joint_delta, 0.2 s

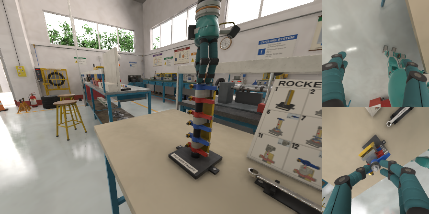R joints 107 35 -73 59 98 -98 -136, 570 -79 272, 0 0 -100, -100 -6 0, 20, tips 0 -19 146, 12 18 146, -12 18 147. L joints 91 115 -54 126 -58 102 -42, 271 381 344, 0 1 -100, 16 -99 -1, 126, tips 0 75 145, 12 -74 147, -12 -74 147. Torso joints 478. Base. Head 5 15. Camera 201 8 281, 96 8 -26, 9 -100 0

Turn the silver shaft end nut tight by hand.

R500498500494501497494498t500503500i500498500m500498500
